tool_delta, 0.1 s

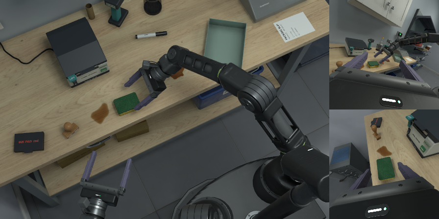R -126 1501 656, -65 71 -27, -38 0 92, 93. L -178 1350 365, 24 7 97, 97 -9 -23, 110. Camera 1577, 0 93 37, 100 0 0

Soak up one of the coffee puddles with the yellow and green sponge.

R499501508500500500496 L500500500500500500500
